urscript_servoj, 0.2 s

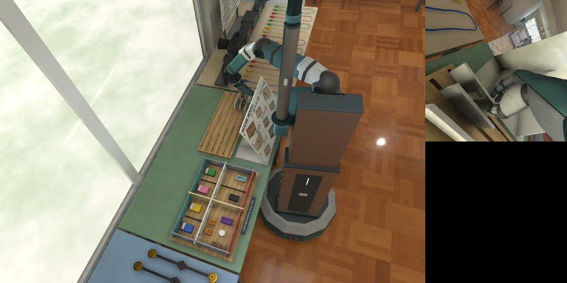R joints -58 77 67 76 150, 301 385 849, -31 6 -95, -16 -99 -1, 14, tips 15 32 124, 21 61 125, 4 61 125. Torso joints 797. Base. Camera -896 195 2203, 53 21 -82, 20 -97 -12
servoj([-1.0043, 1.3486, 1.1708, 1.3259, 2.6267])
rq_move(218)
set_thumb([0.015, 0.032, 0.124])
set_index([0.021, 0.061, 0.125])
set_middle([0.004, 0.061, 0.125])
set_torso([0.797])
set_base([0.000, 0.000, 0.0000])

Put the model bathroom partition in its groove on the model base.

servoj([-1.0041, 1.3540, 1.1714, 1.3180, 2.6268])
set_index([0.021, 0.062, 0.125])
set_middle([0.004, 0.062, 0.125])
